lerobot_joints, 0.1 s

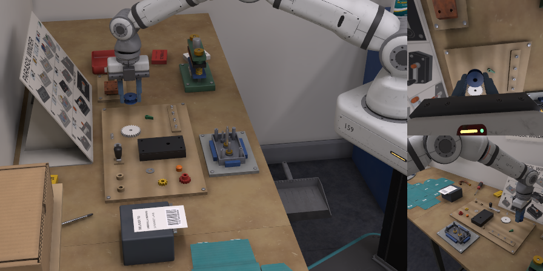R joints 53 66 56 0 58 -115, 486 -574 67, 0 0 -100, -88 48 0, 36. Torso joints 525. Base. Camera 1316 889 1020, -50 -67 -54, -80 60 0
{"j1.pos": 53.3, "j2.pos": 65.8, "j3.pos": 56.0, "j4.pos": -0.2, "j5.pos": 58.2, "j6.pos": -114.8, "grip.pos": 33, "t1.pos": 524.6, "forward.pos": 0.0, "left.pos": 0.0, "turn_left.pos": 0.0}

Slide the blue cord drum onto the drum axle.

{"j1.pos": 52.2, "j2.pos": 57.1, "j3.pos": 70.4, "j4.pos": -0.2, "j5.pos": 52.8, "j6.pos": -113.6, "grip.pos": 30, "t1.pos": 524.5, "forward.pos": -0.2, "left.pos": 0.0, "turn_left.pos": 0.0}
